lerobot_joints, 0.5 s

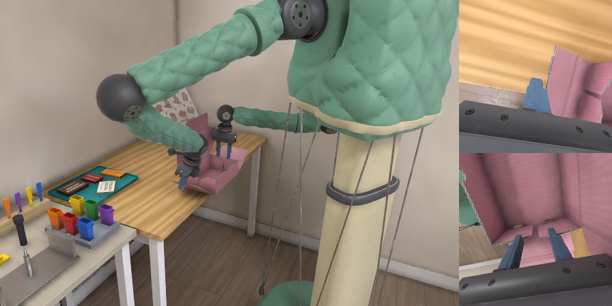R joints 24 10 -59 93 29 -95 -62, 576 127 87, -4 6 -100, 85 52 0, 45. L joints -7 73 -50 125 13 -62 100, 379 452 95, 29 18 -94, 52 -86 0, 0. Torso joints 946. Base. Camera -789 1015 798, 76 -52 -39, -55 -84 3
{"right_j1.pos": 24.0, "right_j2.pos": 10.4, "right_j3.pos": -58.8, "right_j4.pos": 93.0, "right_j5.pos": 29.4, "right_j6.pos": -94.5, "right_j7.pos": -62.1, "right_grip.pos": 41, "left_j1.pos": -7.4, "left_j2.pos": 72.9, "left_j3.pos": -49.9, "left_j4.pos": 124.8, "left_j5.pos": 13.0, "left_j6.pos": -61.9, "left_j7.pos": 99.8, "left_grip.pos": 0, "t1.pos": 945.8, "forward.pos": 0.0, "left.pos": 0.0, "turn_left.pos": 0.0}

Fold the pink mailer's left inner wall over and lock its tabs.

{"right_j1.pos": 24.0, "right_j2.pos": 10.2, "right_j3.pos": -58.8, "right_j4.pos": 92.3, "right_j5.pos": 29.7, "right_j6.pos": -94.4, "right_j7.pos": -62.4, "right_grip.pos": 41, "left_j1.pos": -5.3, "left_j2.pos": 69.7, "left_j3.pos": -48.3, "left_j4.pos": 126.6, "left_j5.pos": 10.8, "left_j6.pos": -62.0, "left_j7.pos": 98.7, "left_grip.pos": 0, "t1.pos": 945.3, "forward.pos": 0.0, "left.pos": 0.0, "turn_left.pos": 0.0}
